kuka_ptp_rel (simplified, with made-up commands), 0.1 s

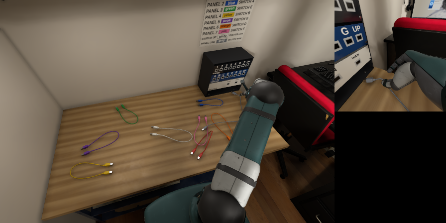R joints 46 61 72 -6 54, 630 -532 861, 64 4 -77, 7 -100 0, 13, tips 15 27 124, 16 66 125, 6 43 74. Torso joints 613. Base. Head -15 49. Camera 16 153 1562, 64 -17 -75, -26 -97 0

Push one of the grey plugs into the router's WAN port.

PTP_REL {A1 -0.56, A2 1.53, A3 -2.31, A4 0.73, A5 -0.01}
GRIP(12.7)
SET_thumb({thumb_x 0.2, thumb_y -3.9, thumb_z 1.0})
SET_index({index_x 0.1, index_y 5.3, index_z 0.5})
